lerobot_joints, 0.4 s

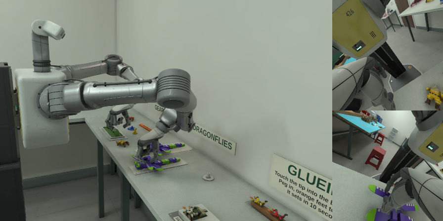R joints 89 69 -110 107 -53 77 56, 409 -261 55, -2 -7 -100, -96 29 0, 4, tips 17 37 123, 23 66 125, 7 48 71, -11 46 63. L joints 97 36 -95 103 -45 79 70, 379 4 133, 0 0 -100, 100 -5 0, 29, tips 15 -19 122, 17 -82 123, 6 -47 80, -11 -43 72. Torso joints 660. Base. Camera -75 -1167 545, 51 82 -25, 85 -52 4
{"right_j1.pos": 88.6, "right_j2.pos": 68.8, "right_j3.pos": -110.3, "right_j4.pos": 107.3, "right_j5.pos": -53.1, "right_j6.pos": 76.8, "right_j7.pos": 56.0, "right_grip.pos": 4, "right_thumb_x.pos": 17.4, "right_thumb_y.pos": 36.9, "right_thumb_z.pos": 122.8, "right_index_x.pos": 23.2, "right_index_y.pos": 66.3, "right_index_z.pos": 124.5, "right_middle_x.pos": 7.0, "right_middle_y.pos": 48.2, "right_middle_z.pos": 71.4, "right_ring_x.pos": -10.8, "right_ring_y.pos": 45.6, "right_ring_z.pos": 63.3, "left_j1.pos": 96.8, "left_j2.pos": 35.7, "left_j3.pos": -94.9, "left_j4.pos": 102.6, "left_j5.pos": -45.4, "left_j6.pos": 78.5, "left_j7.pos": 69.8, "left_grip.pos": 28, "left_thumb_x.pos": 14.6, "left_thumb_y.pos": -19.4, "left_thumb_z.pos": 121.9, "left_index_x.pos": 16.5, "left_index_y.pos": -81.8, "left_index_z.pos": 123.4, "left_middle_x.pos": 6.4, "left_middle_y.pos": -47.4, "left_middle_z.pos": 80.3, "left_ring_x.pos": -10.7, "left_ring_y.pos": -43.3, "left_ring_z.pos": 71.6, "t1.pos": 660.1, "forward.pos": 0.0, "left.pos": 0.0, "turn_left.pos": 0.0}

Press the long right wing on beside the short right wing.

{"right_j1.pos": 88.1, "right_j2.pos": 69.0, "right_j3.pos": -110.2, "right_j4.pos": 107.3, "right_j5.pos": -53.2, "right_j6.pos": 76.3, "right_j7.pos": 55.6, "right_grip.pos": 0, "right_thumb_x.pos": 21.2, "right_thumb_y.pos": 62.0, "right_thumb_z.pos": 110.2, "right_index_x.pos": 23.3, "right_index_y.pos": 42.6, "right_index_z.pos": 109.3, "right_middle_x.pos": 7.0, "right_middle_y.pos": 48.2, "right_middle_z.pos": 70.2, "right_ring_x.pos": -10.8, "right_ring_y.pos": 45.4, "right_ring_z.pos": 61.8, "left_j1.pos": 96.7, "left_j2.pos": 35.7, "left_j3.pos": -94.9, "left_j4.pos": 102.5, "left_j5.pos": -45.5, "left_j6.pos": 78.5, "left_j7.pos": 69.8, "left_grip.pos": 28, "left_thumb_x.pos": 14.4, "left_thumb_y.pos": -18.9, "left_thumb_z.pos": 122.0, "left_index_x.pos": 16.6, "left_index_y.pos": -81.7, "left_index_z.pos": 123.4, "left_middle_x.pos": 6.5, "left_middle_y.pos": -47.2, "left_middle_z.pos": 79.6, "left_ring_x.pos": -10.8, "left_ring_y.pos": -43.2, "left_ring_z.pos": 71.7, "t1.pos": 660.6, "forward.pos": -0.1, "left.pos": 0.0, "turn_left.pos": 0.0}
